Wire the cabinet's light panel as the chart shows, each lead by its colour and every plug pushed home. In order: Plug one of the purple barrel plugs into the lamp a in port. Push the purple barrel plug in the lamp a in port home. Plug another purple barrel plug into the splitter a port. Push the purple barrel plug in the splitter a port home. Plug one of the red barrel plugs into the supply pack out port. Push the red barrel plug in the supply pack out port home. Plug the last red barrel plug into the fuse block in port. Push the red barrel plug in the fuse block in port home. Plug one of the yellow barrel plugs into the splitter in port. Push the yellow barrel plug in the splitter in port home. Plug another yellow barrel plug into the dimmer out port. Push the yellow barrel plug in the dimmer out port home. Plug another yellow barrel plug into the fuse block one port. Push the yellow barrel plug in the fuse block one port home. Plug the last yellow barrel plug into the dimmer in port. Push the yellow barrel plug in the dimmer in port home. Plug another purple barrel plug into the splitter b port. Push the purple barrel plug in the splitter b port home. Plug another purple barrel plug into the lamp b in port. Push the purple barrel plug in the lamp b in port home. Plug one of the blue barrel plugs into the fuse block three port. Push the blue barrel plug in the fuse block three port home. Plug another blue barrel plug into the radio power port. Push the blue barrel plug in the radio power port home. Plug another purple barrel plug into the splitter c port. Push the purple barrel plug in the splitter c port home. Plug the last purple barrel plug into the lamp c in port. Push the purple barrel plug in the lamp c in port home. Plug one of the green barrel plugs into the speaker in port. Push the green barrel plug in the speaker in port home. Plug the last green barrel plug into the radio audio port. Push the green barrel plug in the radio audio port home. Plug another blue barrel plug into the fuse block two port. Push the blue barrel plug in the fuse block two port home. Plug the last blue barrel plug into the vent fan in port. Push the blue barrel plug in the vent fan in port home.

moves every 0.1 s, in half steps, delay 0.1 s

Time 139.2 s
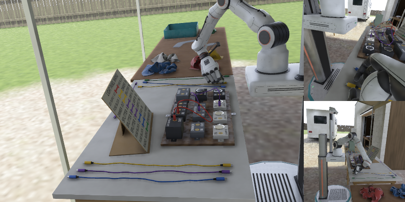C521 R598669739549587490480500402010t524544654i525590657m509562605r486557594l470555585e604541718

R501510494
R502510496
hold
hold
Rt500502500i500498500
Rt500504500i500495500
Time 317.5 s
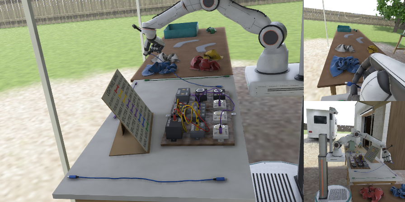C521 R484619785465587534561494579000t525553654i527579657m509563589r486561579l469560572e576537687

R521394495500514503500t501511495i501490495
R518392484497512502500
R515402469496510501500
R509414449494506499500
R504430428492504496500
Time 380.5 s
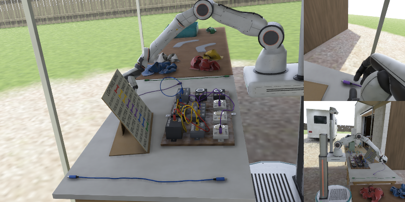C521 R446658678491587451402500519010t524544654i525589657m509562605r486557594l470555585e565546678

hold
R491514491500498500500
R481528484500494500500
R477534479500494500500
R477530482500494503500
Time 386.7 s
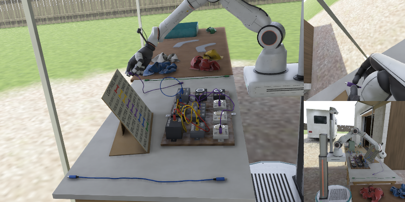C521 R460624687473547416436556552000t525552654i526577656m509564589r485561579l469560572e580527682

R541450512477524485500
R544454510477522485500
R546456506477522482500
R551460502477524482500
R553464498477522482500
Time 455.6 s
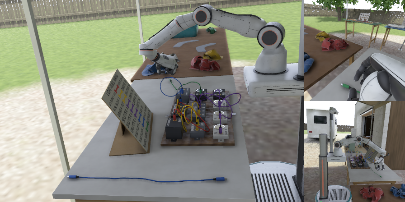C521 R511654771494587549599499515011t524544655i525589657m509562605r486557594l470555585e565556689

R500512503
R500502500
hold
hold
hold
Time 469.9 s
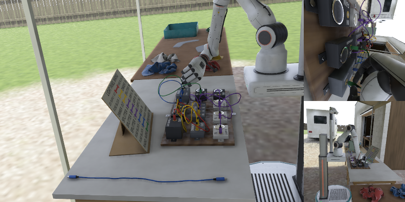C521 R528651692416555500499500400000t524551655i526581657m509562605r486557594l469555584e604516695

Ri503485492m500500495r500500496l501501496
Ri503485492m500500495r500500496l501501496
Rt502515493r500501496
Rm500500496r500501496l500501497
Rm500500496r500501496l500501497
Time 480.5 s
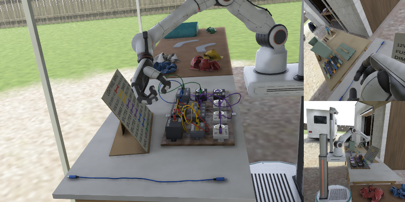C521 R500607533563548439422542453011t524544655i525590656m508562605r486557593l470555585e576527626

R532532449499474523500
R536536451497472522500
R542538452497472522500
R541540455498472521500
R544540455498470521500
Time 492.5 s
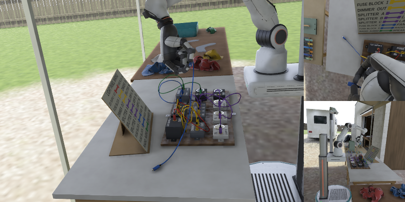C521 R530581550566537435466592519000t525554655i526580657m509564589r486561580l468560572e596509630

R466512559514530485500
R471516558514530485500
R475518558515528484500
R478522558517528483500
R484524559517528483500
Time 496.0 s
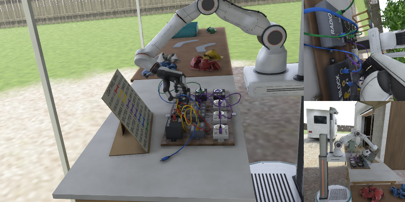C521 R521651633515579441597500525000t525554655i526580657m509564589r486561580l468560572e564537654

Rt500505498i501495498
Rt500505497
hold
R502504499
R502508496
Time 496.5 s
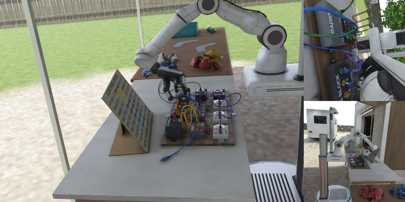C521 R521651633515579441597500525000t524553655i526580657m509564589r486561580l468560572e565537654

R504510495
R506508495
R509508496
R509508499497500500500
R504504505488500497500
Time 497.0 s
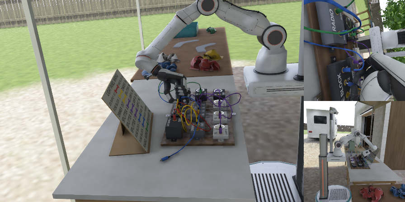C521 R522654632515579441597500525000t524553654i526580657m509564589r486561580l468560572e564538653

R499500513475500493500
R497498517470502492500i501493497
R497500517470502492500t502507497i502492496
R496502515471500494500t502508496i502491495
R497504512472500493500t502509496i502490495
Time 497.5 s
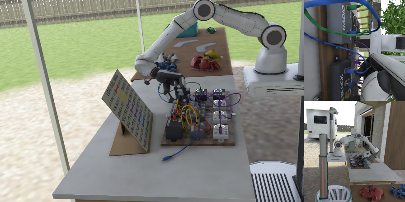C521 R522653633518567428597500525000t523553654i526580657m509564589r486561580l468560572e560546660

R499504508484500495500t502510495i502489494
R501504504t502511495
hold
R501502502
hold
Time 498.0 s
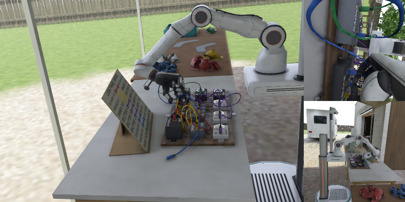C521 R521653635521554419597500525000t523553654i527579657m509564589r486561580l468560572e558552663

hold
hold
hold
R502502503
R502504503
R501506502
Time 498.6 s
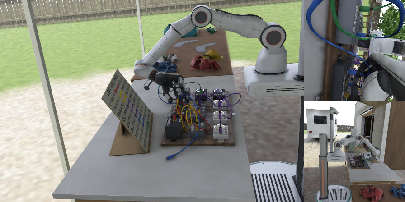C521 R521653635521554419597500525000t523554654i527580657m509564589r486561580l468560572e558552663

R501508502
hold
hold
hold
hold
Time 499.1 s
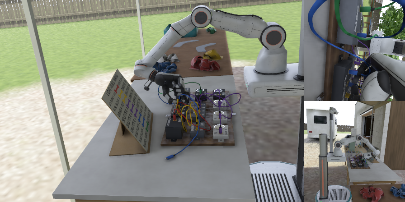C521 R521654635521554419597500525000t522554654i527580657m509564589r486561580l468560572e558553663

hold
R503500500
Rt504512494i502487493m500500501l501499500
R503498500t503508496i501491495m500499504r500499502l501498503
Rt502500499i499500498m500499508r500498505l501499505
Rt502495500i499506499m500498514r500495510l501497510
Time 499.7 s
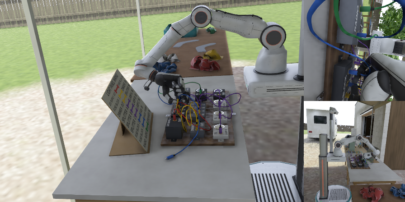C521 R521654634521554419597500525000t523553654i527579657m509563591r486561581l469558574e558553663

Rt502494500i499507499m500499513r500497511l501498506
Rt501494501l500499503
Rt500497500r500500503l500500502
Rt500499500r500500502
Ri500499500l501499504
R504498495l501500502
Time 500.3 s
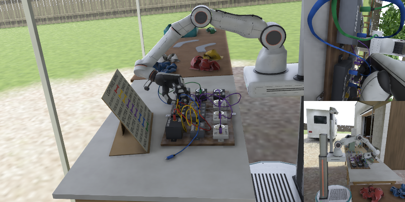C521 R521654635521554419597500525006t525547654i525587656m509562606r486557593l469556582e558553663

R506496488t500504500i500498500l501500502
R506496491t500505500i500496500
Ri500495500
Rt500503500
Rt500498500i501495500
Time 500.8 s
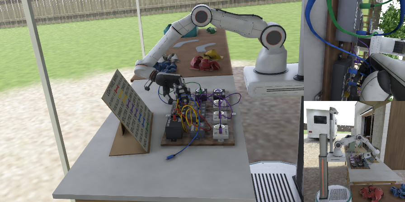C521 R522654633521554419597500525000t525551654i525583656m509562606r486557594l470556585e558552662

Rt500502498i501497498m499500499r500500499l500500499
Rt501509496i502490495m500500496r500501496l500500496
Rt502517492i503485491m500499495r500500496
Rt502518492i503484491m500500495r500500496l501501496
Rm500500495r500500496l501501496
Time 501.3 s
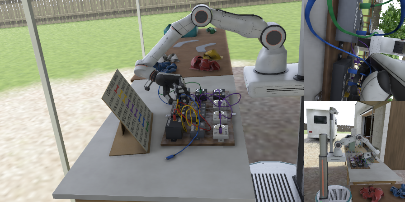C521 R522654633521554419597500525000t525552654i527580656m509561602r486557591l470556582e558552662

Rm500500495r500500496
Rm500500496r500501496l501501497
Rm500500496r500501496l500501497
Rm500500496r499501496l500501497
R500500500m500500496r499501496l500501497
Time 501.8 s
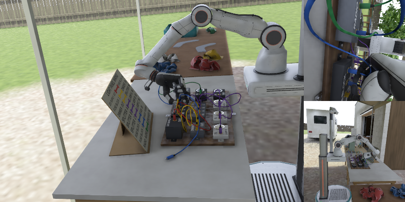C521 R522654633521554419597500525000t525554654i528580656m509561595r487558585l470558577e558552662

R498502501i502484491m500501496r499501497l500501497
R498504501
R498506501m500502498r500502498
R497510500
R498512497
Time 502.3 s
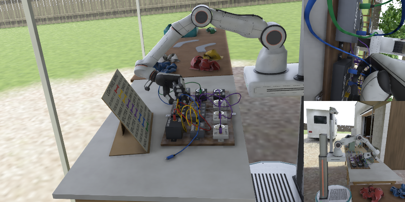C521 R522654633521554419597499525000t524554653i530580656m509562590r486559581l469559573e558552662

R498514497
R499516498
hold
R499512498
hold
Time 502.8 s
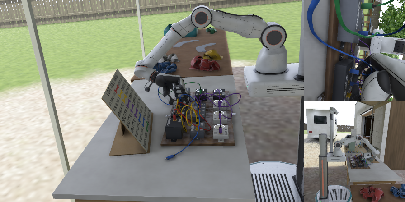C521 R522655633520555419597499524000t520556652i530581656m509564589r486560580l469559573e558553662

hold
R500506500
R501500502
R501500502
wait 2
R500500500
Ri499483491r499501499
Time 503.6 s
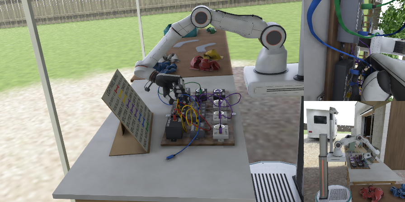C521 R522655633521555419597499524000t521555653i530580656m509564589r486560580l469559573e558553662

Rt505509496i498487493m500499503r500500502l501499502
Rt504500499i498496497m500499508r500499505l501497508
Rt503493501i498504500m500496512r500497511l501498506
Rt503493502i498506501m500498511r500498507l501498509
R503498500t502494502i498507501m500500509
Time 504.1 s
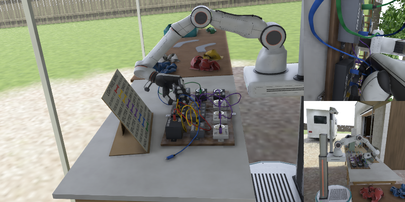C521 R521655633521554419597500525000t524551653i527582656m509560599r486558588l470557579e558553662

Rt501497501i499504500r500500503l501498504
R503498500t500499500i500501500r500500503l500500502
R503498500i500499500r500500503
R504494499t499501500r500500503
R504488499t499504500i500497500r500500502
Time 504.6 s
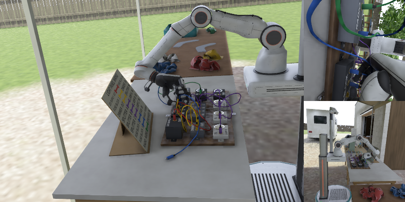C521 R522655633521554419597500525006t525547655i525587657m509561605r486557592l470555585e558553662

Rt500505500i501495500
R502496499i500495500
Rt500503500i500494500
Rt500498500i500494500
Rt501501499i501496498r500500499
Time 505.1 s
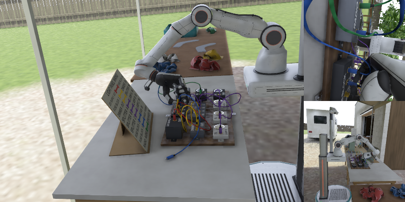C521 R522654633521554419597500525000t524551655i525582658m509561605r486557594l470556585e558552662

Rt501510495i502490494m500500496r500500496l500500497
Rt502518492i503485491m500499495l501500496
Rt502519491i503483490r500500496l501501496
Rt502517492m500500495r500500496l501501496
Ri503484491m500500495r500500496
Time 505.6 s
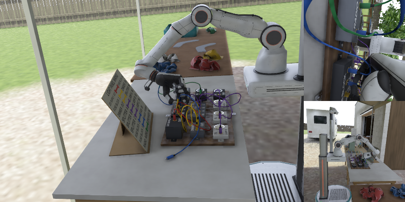C521 R522654633521554419597500525000t524553654i526579656m509561601r486557589l470556581e558552662

Rr500501496l501501497
Rm500500496r500501496l500501497
Rm500500496r500501496l500501497
hold
Rm500501496r499501497l500501497
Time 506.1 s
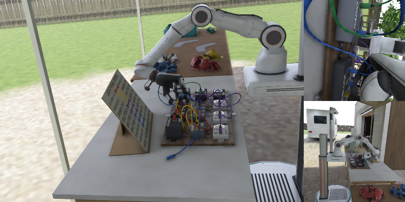C521 R522654633521554419597500525000t524553654i526579656m509561593r486558583l470558576e558552662

hold
hold
R500502500i503483491m500502498r500502498l500501498
R500504500
R500506500
R500506500
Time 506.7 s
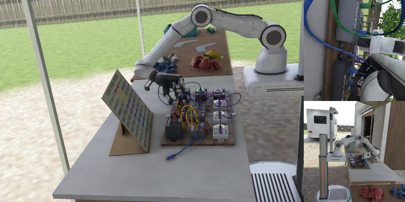C521 R522654633521554419597500525000t524553654i526579656m509563589r486560580l469559573e558552662

R500506500
hold
hold
R500508500
R500512500
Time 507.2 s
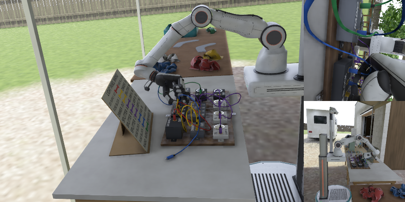C521 R521654633521555419597500524000t524553654i526579656m509564589r486560579l469560572e558553662

R500514500498498501500
R502516499
hold
R502508499
hold
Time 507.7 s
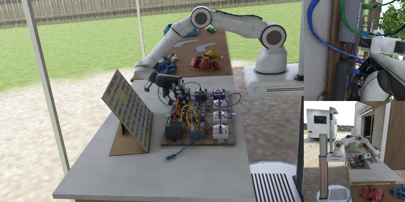C521 R521656633521555419597500525000t523553653i526580656m509564589r486560579l469560572e557554662

hold
R503504500
R503500500r499501500
Rt503511495i502489494m500499504r500499502l501499502
R503502500t501500499i500500498m499499508r500498509l502497508
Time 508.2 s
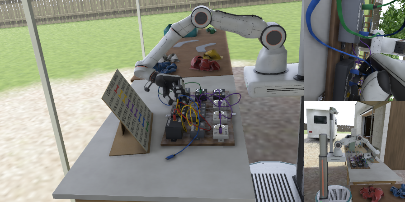C521 R521656633521555419597500525000t523553654i526579656m509564589r486560579l469560572e558553662

Rt501493501i499507500m499498514r500498508l501498508
Rt501492501i499508500l501497509
Rt501492501i499507501m500500507r500497505l500499506
Rt500497500i500502500m500500503r500498505l501498504
Rm500500503l500500502
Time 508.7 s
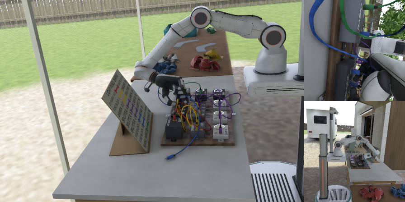C521 R521656633521554419597500525007t525546655i525588657m509561603r486558589l470556583e557554662

R503496500t500499500i500501500m500500502r500501502
R502488503r500501502
R501478504
R500462507501500502500
R500444510502498503500
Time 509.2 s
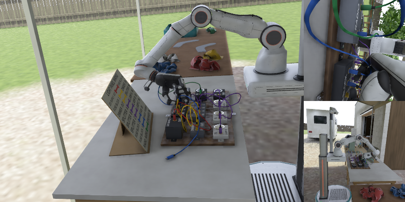C521 R521654634521554419597500525010t525544654i525589657m509561605r486557594l469556585e558552662

R501428509506496508500
R501418504509492513500
R500410497513488518500
R501410487515484521500
R502414472518480524500
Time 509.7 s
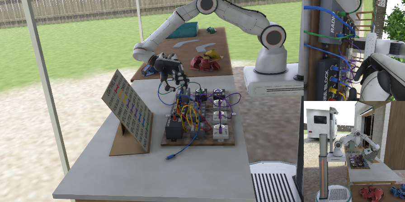C521 R521635635519562424595508530010t525544654i525590657m509561606r486557594l469556585e566535660

R501424454518476524500
R500440438515474521500
R499456427514472519500
R497466418513472521500
R498472415511472522500
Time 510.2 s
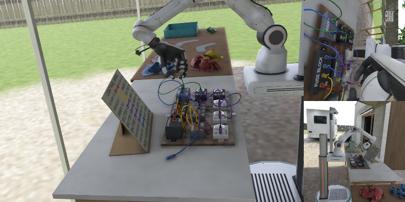C521 R520618623518576438583522552010t525544654i525590657m509561606r486557594l469556585e579519647

R498474415508472521500
R497472411508474521500
R497472408508474524500
R499474404506474525500
R500480401504476526500
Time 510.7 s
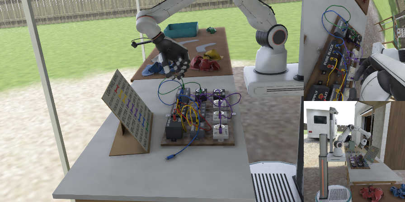C521 R519611599516586451561530574010t525544654i525590657m509561606r486557594l469556585e587514633

R499486400503476525500
R498496395503476525500
R497506398502476523500
R498514405502478523500
R500520418505480524500
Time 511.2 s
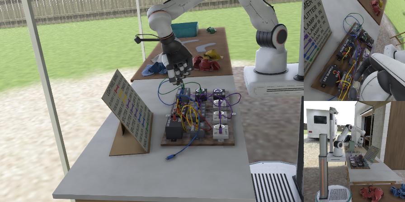C521 R517610571508591459533537587010t525544654i525590657m509561606r486557594l469556585e592515620

R500524433509482526500
R502526444512482526500
R503528456514482527500
R502528462516482528500
R501532464514480529500
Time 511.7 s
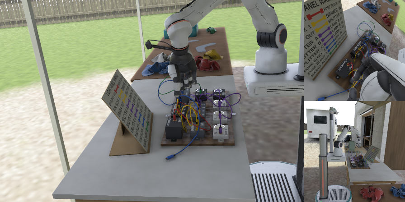C521 R516616555495594467511533594010t525544654i525590657m509561606r486557594l469556585e596518609

R501536464513480528500
R502540466513480528500
R502542469512478526500
R500546470512476526500
R502552472510476527500
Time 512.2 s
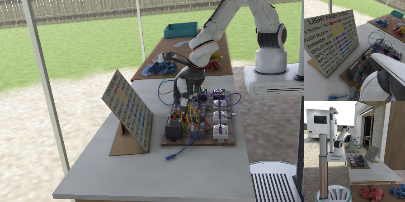C521 R515627544475594478483518597010t525544654i525590657m509561606r486557594l469556585e601521600

R500556473509474526500
R500562476508472524500
R499564478505472521500
R501570482502474516500
R502572486501478512500
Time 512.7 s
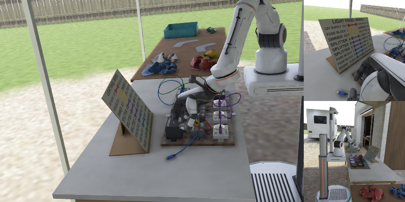C521 R513643535460589478456503590010t525544654i525590657m509561606r486557594l469556585e603527592

R502570493500486507500
R502552499500494503500
R501534502
R501516504
R501504504
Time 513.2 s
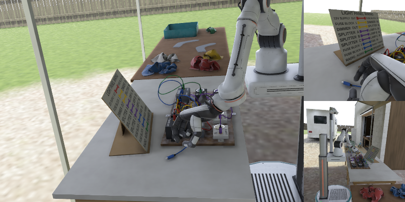C521 R513658532458587473446500584010t525544654i525590657m509561606r486557594l469556585e601534587

hold
hold
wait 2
R500498503
hold
hold
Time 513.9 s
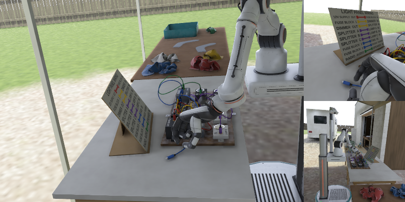C521 R513659532458587473447500584010t525544654i525590657m509561606r486557594l469556585e601534587

hold
R489512505500498500500
R476526508
R470534507500498500500
R472530506
R473530507500498503500
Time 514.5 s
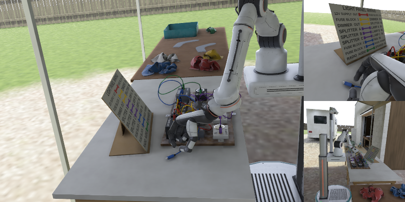C521 R509664533459587473445500584010t525544654i525590657m509561606r486557594l469556585e598538586

R474530509
R484522505498498501500
R495512504
R501510504
R502510503
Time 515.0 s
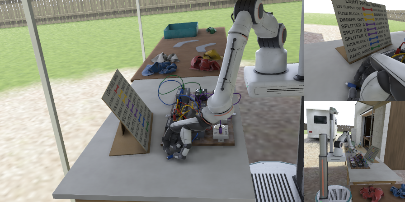C521 R503671534458587472444500583010t525544654i525590657m509561606r486557594l469556585e594543585

R501506502
hold
hold
Rt500502500i500499500
Rt500505500i500495500
hold
